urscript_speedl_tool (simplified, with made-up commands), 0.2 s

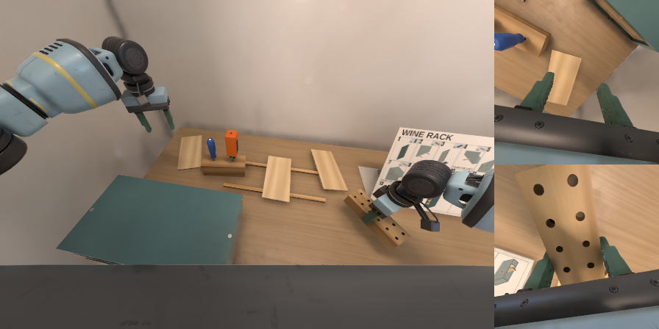R 416 525 221, 0 100 0, -90 0 -43, 60. L -293 343 455, -1 100 1, -98 -1 -22, 64. Base. Head 0 50. Camera 618, 0 77 64, 100 0 0

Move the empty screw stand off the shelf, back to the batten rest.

right: speedl(in_tool([0.210, -0.101, 0.011, -0.01, -0.03, -0.42]), a=5)
right: rq_move(151)
left: speedl(in_tool([0.000, 0.000, 0.000, 0.00, 0.00, 0.00]), a=5)
left: rq_move(107)
set_base([0.000, 0.000, 0.00])
set_head([0.00, 0.00])
